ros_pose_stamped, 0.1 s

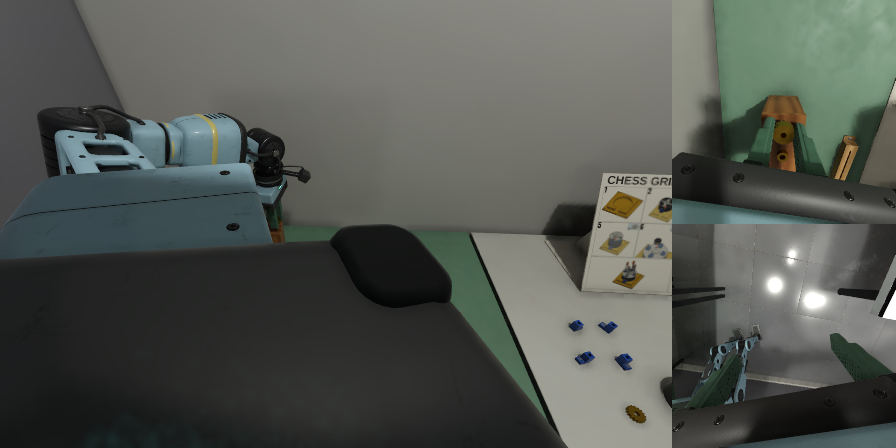R 350 -508 434, 0 0 -100, 0 -100 0, 110. L 135 702 130, 0 -1 -100, -50 -87 0, 24. Base. Head 70 40. Camera 77 80 625, 26 72 -64, 94 -34 0
right_pose: {position: {x: 0.3503, y: -0.5078, z: 0.4339}, orientation: {x: 1.000, y: -0.001, z: 0.001, w: 0.001}}
right_gripper: {position: 0.1100}
left_pose: {position: {x: 0.1352, y: 0.7023, z: 0.1297}, orientation: {x: 0.966, y: -0.257, z: 0.001, w: 0.003}}
left_gripper: {position: 0.0240}
base: {forward: 0.0000, left: 0.0000, turn_left: 0.000}
head: {pan: 1.220, tilt: 0.700}

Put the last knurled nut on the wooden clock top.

right_pose: {position: {x: 0.3503, y: -0.5081, z: 0.4340}, orientation: {x: 1.000, y: -0.001, z: 0.001, w: 0.001}}
left_pose: {position: {x: 0.1352, y: 0.7023, z: 0.1237}, orientation: {x: 0.966, y: -0.258, z: 0.000, w: 0.002}}
left_gripper: {position: 0.0003}
base: {forward: 0.0001, left: -0.0001, turn_left: 0.000}
